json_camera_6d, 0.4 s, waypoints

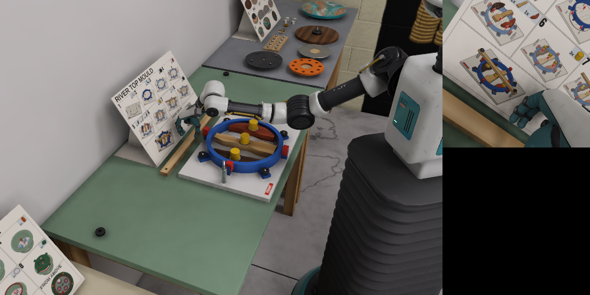R -126 -55 1572, 1 79 61, -93 -22 30, 42, tips 15 18 124, 23 75 126, 6 75 125, -10 40 66, -21 40 59. Base. Camera 970, -1 -79 -61
{"arm": {"position": [-0.126, -0.055, 1.572], "rotation": [-0.377, 0.568, -0.731, -0.926, -0.223, 0.304], "gripper": 0.042, "thumb": [0.015, 0.018, 0.124], "index": [0.023, 0.075, 0.126], "middle": [0.006, 0.075, 0.125], "ring": [-0.010, 0.040, 0.066], "little": [-0.021, 0.040, 0.059]}, "base": [0.000, 0.000, 0.000]}

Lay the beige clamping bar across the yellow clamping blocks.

{"arm": {"position": [-0.126, -0.031, 1.591], "rotation": [-0.377, 0.574, -0.727, -0.926, -0.225, 0.303], "gripper": 0.042, "thumb": [0.015, 0.018, 0.124], "index": [0.023, 0.075, 0.126], "middle": [0.006, 0.075, 0.125], "ring": [-0.010, 0.040, 0.066], "little": [-0.021, 0.039, 0.059]}, "base": [0.000, 0.000, 0.000]}
